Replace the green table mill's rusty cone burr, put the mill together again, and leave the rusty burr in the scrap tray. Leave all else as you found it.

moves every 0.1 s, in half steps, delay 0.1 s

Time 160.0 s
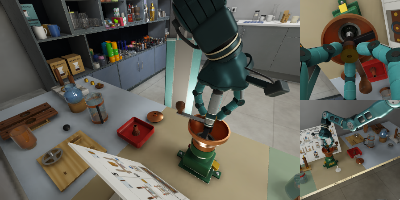C535 R539559317500600500401500487027t500478652i518510651m481511651e535494379

R500502502500530500500t500516493i480489489m521488489
R500500500500578500500t500510495i486492492m515491492
R500500502500604500500t500511495i486492492
R500500502500612500500i485491492m516491491
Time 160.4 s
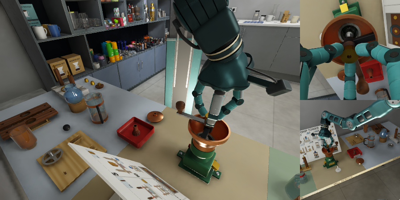C535 R539559317500600500400500501022t500480651i516509651m483510651e535496382

R500500502500614500500t500513494i483490490m518490490
R502500502498614500500t500515493i481489488m520488488
R502500502498614500500i480489488
R502500500498610500500t500514493i482490489m519489489
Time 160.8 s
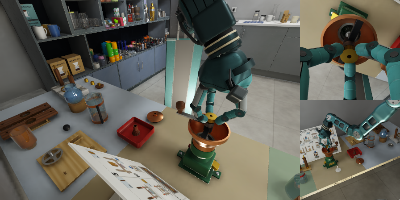C535 R539560318500600501434500575022t500480651i516509651m483510651e540509395

R502498500498578500500t500506497i492495496m509495496
Rt500499500i500500501m499500500
R502500498500476502500t500499500i501500500
R502500500502424502500t500499500m499500500
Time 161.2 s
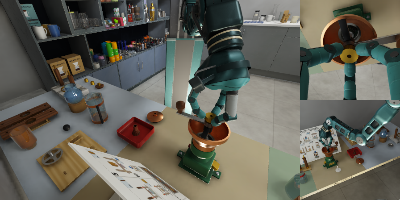C535 R539559318501600500483501598023t500479651i516510651m482510651e544513400

R500500500500394502500
R498500498500388500500
R498500498500388498500
R500500498500388498500
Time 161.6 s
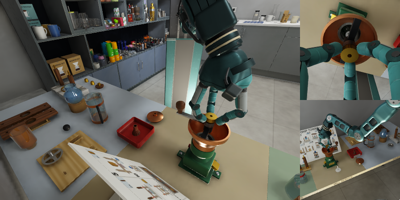C535 R539559318499600500425499566026t500478651i518510651m482511651e539508394

R500500498500388500500
R502500498500390500500t500498501i502501501m498501501
R502498500500420500500t500503499i495497498m505497498
Rt500511496i486492493m515492493
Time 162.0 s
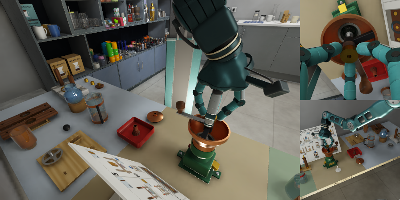C535 R539560317500600500401500489027t500477651i518510651m481511652e535494380

R500500500500524500500t500518492i478487487m523487487
R500500500500574500500t500512495i482490490m518489490
R500500502500602500500t500512494m519489489
R500500502500610500500
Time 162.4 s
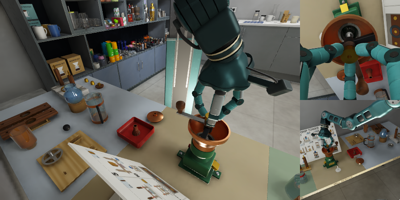C535 R539560317500600500400500499022t500480651i516509651m483510651e535496381

R500500502500612500500t500514493i481489488m521488487
R500500502500614500500i480489488
R502500502498614500500
R502500502498612500500i481489489m520489488
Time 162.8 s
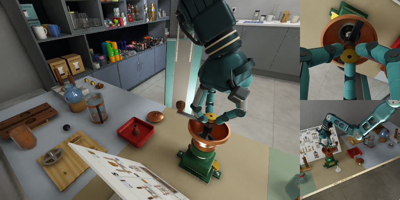C535 R539560318500600501432499573022t500480651i516509651m483510651e539509394

R502498500498584500500t500507497i491495495m510494495
Rt500499500i499500500m500500501
R502498500500480502500i501500500m499500500
R500500500500428502500t500499500
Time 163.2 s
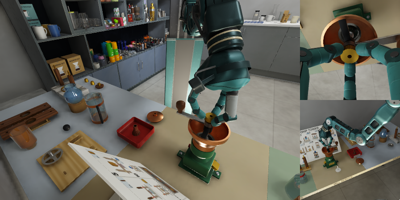C535 R539559318501600500483500599023t500480651i517510651m482510652e544513400

R500502500500398502500m500500499
R500500498500388500500
R500500498500388500500
R500500498500388500500i498499499
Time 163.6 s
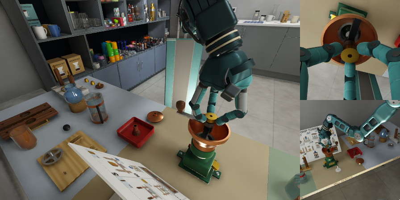C535 R539559318499600500426499568026t500478651i518511651m482511651e539508394

R500500498500388500500
R500500498500388500500t500498501i501501501m498501501
R500498500502416498500t500504498i493496497m507496497
R500498502502462498500t500512495i484491492m516491492
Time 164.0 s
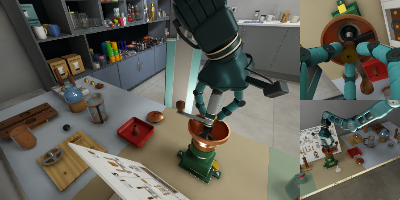C535 R539560317499600500400499491027t500478651i518510651m481511651e535495380

R500500502500518500500t500517492i478487487m523487487
R500500500500570502500t500513495i483490490m518490490
R500500502500600500500i483490490
R500500502498610500500t500513494m518490490
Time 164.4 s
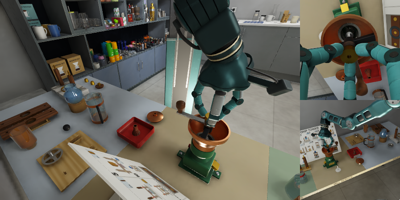C535 R539560317500600500400500497022t500480650i515509651m483510651e535496381

R500500502500614500500t500515493i481489488m520488488
R502500502500614500500
R502500502498612500500
R502500502498612500500i480489488
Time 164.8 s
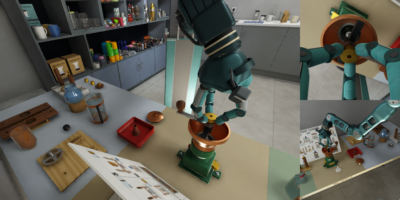C535 R539560318500600501430499572022t500480651i516509651m483510651e539509394

R502498500498588500500t500508497i490494495m511494495
R502498500500544502500t500501500i499500500m500500501
R502500500500486502500t500499500i501500500m499500500
R502500500500430502500
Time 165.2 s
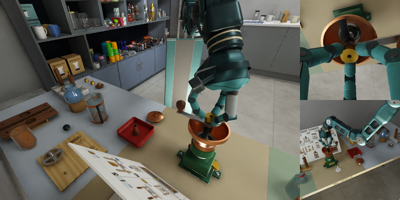C535 R539559318501600500484500599023t500479651i516509651m482510651e544513400

R500500500500398502500m500500499
R498500498500390500500
R498500498500388500500
R500500498500388500500i498499499
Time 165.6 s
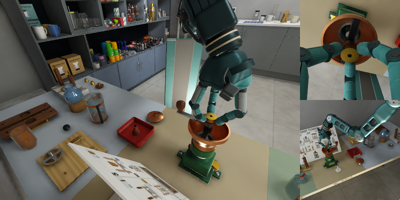C535 R539559318499600500428499569026t500478651i518510652m482511651e539509394

R500500498500388500500t500501499
R500500500502392500500i498499499
R502498500502412498500t500503499i495497498m505497498
R502498500500454498500t500510496i486492493m514492493
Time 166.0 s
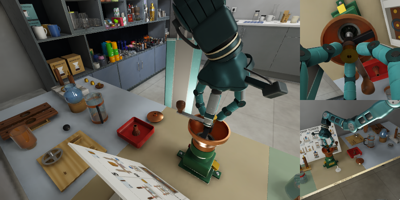C535 R539560318499600500400499494026t500478651i518510651m481511651e535495381

R500500502500506500500t500514494i482490490m519489490
R500500502500560502500t500510496i486492493m514492493
R500500502500596500500m515491493
R500500502500610500500t500511496i485491492m516491492
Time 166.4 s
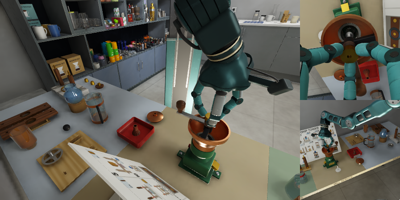C535 R539560317499600500400499493022t500480650i516509651m483510651e535495380

R500500502500612500500t500513494i483490490m518489490
R500500502498612500500t500515493i480489488m520488488
R502500502498614500500
R502500502498614500500
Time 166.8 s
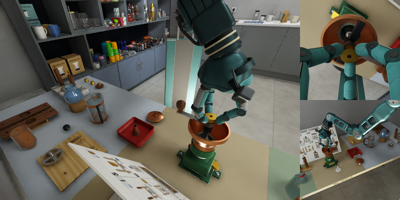C535 R539560318500600501427499568022t500480651i516509651m483510651e539508394

R502500500498596500500
R502498498498554500500
hold
hold
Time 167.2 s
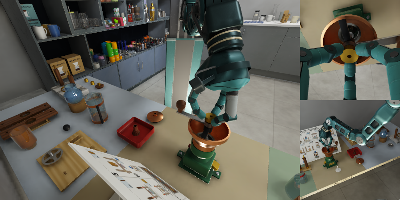C535 R539560318501600500483500599022t500480651i516509651m483510651e544513400

Rt500513494i483490490m517490490
R502500500500490502500t500505498i493496497m508495497
R502500500500452502500t500499500i501500500m500500501
R502500500502412500500t500499500m499501500
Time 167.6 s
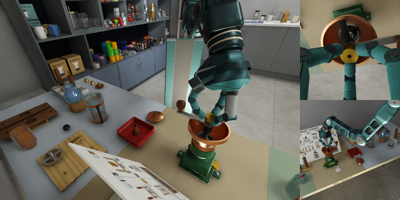C535 R539560318500600500482500598022t500480651i516509651m483510651e544513400

R500500500502392500500
R500500498500388500500
R500500498500388500500
R500500498500388498500
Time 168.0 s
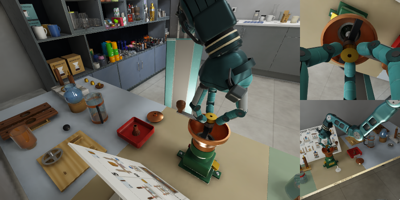C535 R539560318499600501421499561026t500478651i518510651m482511651e539507393

R500500498500390498500
R500498500500398500500t500497501i502501501m500500501
R500498500500434500500t500506498i492495496m509495496
R500500500500478498500t500516493i480488488m520488488
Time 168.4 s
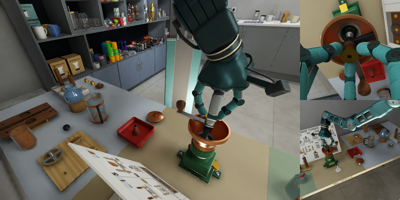C535 R539560317500600500401500485027t500478651i518510651m481511651e535493379

R500500500500534500500t500524487i470483479m530483479
R500500500500582502500t500517491i477487485m523486485
R500498500500606500500t500513494i481489489m520489489
R500498502498612500500t500514493i479488487m521488487
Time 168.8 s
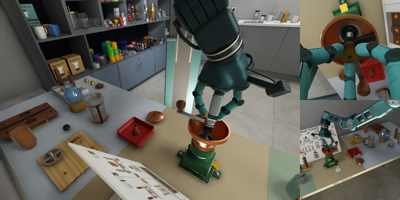C535 R539560317499600501400499503021t500481650i516509650m483510650e536497382

R500500502498612500500t500517492i476486485m524486485
R500500502500612500500t500520490i473485482m527485482
R500498502500612500500t500521488i472484480m528484480
R502500500500610498500t500519490i477487484m524486484
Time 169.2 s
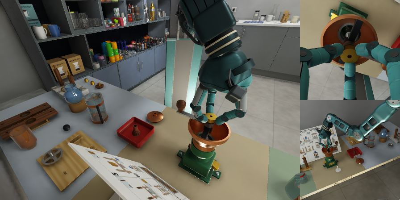C535 R538560318499600501435499576021t500480651i515509650m483510651e540509395

R502500498498576500500t500508496i490494495m511494495
R504498498t500500499i501501501m501500500
R504500498500470500500t500499500i502501501m500500499
R504502498502420500500m500500499
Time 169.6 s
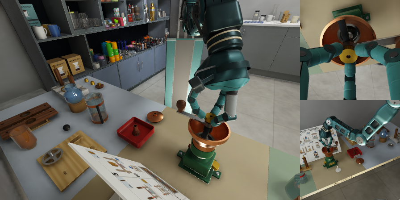C535 R538559318500600500482500598023t500479651i515509651m482510651e544513400

R502502500502396500500i500500499
R500500500500390500500
R500500500500388500500i498499499m501499500
R500500498500388500500i498499499
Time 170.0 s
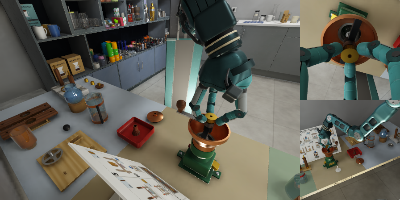C535 R539560318500600500424500565026t500478651i518510651m482511651e539508393

R500500498500390498500
R500498498500392498500t500499501i501500501m499501501
R500498500500424500500t500508497i489494495m511493495
Rt500518492i478487487m523487487
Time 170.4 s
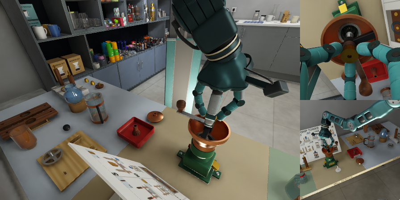C535 R539560317500600500401500489026t500478651i518510651m481511651e535494380

R500500500500524500500t500523487i472484480m529483480
R500500500500574500500t500515493i480489488m521488488
R500500502500602500500m521488487
R500500500500612500500t500518490i477487485m523487485
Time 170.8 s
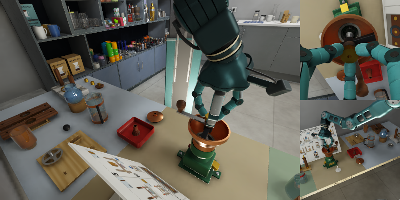C535 R539560318500600500400500499021t500480651i516509650m484509651e535496382

R502500500500614500500t500521489i475485483m526485483
R502500500498614500500t500522488i473485481m526485482
R504500500498616500500i475485482
R502500500500616500500
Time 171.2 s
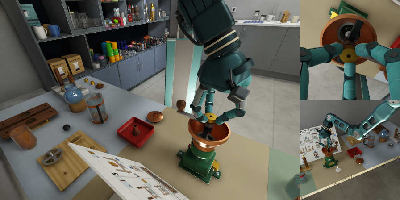C535 R538560318500600501431500572021t500479651i515509650m484509650e539509395

R504500498498586500500
R504500496498540500500
hold
hold
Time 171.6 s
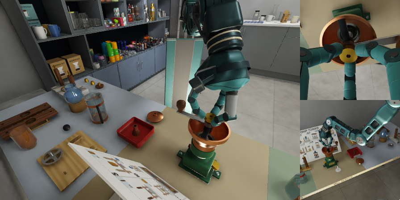C535 R538560318500600500483500598021t500479651i515509650m484509650e544513400

R502498496t500517492i482489489m519489489
Rt500505498i494497497m506496497
Rt500499500i501500500m499500500
R502494496t500499500
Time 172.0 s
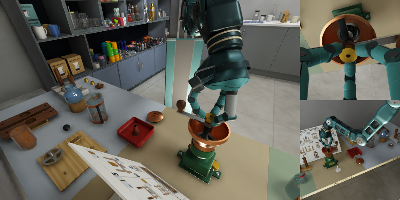C535 R539560318500600500483500599022t500478651i515509650m484509651e544513400

R502484496t500498500i501500500m499501500
R500472498t500497500i501500500m499501500
R501466506494494501500t500493500i506503500m494504500
R502466516486488503500t500493501i509505501m492505501
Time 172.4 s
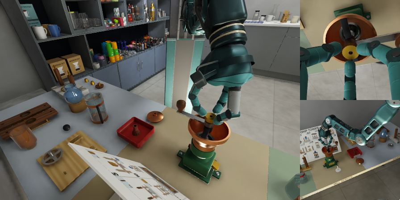C535 R539556317500600499483501599027t500476651i518510651m482510651e544512399

R503470528480480504500t500494501m492504501
R502472538478476504500i505503501m495503501
R502478546477474506500i503502501
R503482550475474507500t500497500i503502500m497502500
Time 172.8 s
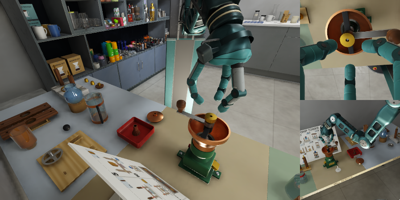C535 R539549322499599486470513595044t500469652i526515652m474515652e544518408

R505486554475474509500t500493500i506504500m494504500
R505490556475474510500t500497500i503501500m497501500
R505492552475476510500t500494500i506503500m494503500
R503492548475476511500t500497500i503502500m497502500
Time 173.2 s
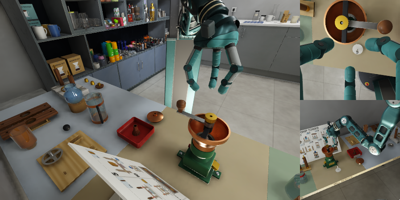C535 R540546333497594466451528583055t500464652i531518652m469518652e546524426

R502488544477476512500t500492500i507504500m493504500
R502486542477476514500t500489500i510506500m490506500
R503486534479478516500t500490500
R503488528485480515500
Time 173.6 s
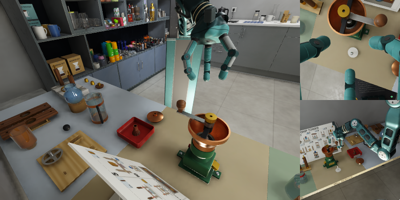C535 R541543343496586449435536566070t500456652i537521652m463521652e549526442

R502490520491482513500i503502500
R501494514495486511500
R501498506499492506500
hold
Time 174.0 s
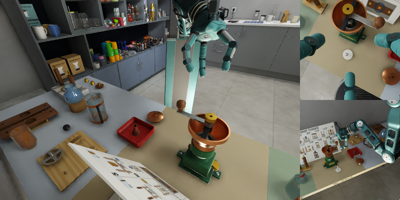C535 R541540347495581441423535554083t500450652i543525652m457525652e551526448

hold
hold
hold
hold
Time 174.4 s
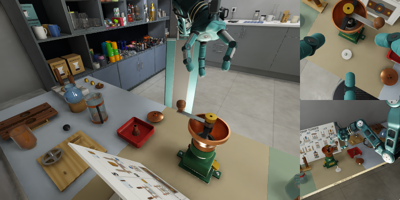C535 R541540347495581441422534553083t500450652i543525652m457525652e550526448

hold
hold
hold
hold
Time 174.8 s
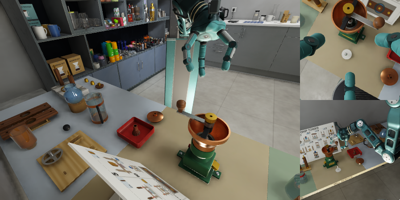C535 R541540347495581441422534553083t500450652i543525652m457525652e550526448

hold
hold
hold
hold
